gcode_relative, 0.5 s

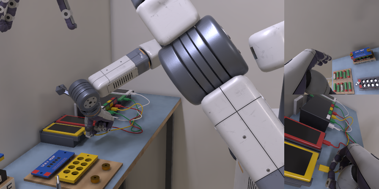R 489 -474 832, 17 -11 -98, -52 -85 0, 0, tips 17 37 106, 20 52 108, 7 44 66, -10 42 58, -22 41 53. L 528 -50 1260, 0 0 -100, -100 0 0, 96, tips 15 12 123, 21 -106 124, 4 -106 125, -13 -107 122, -28 -104 102. Base. Camera 364 593 1337, -3 -95 -32, -100 4 0

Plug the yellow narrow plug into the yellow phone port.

T1 G91 G1 X4.5 Y-1.3 Z0.3
T1 M100 (index) 0.3 -1.1 -0.6
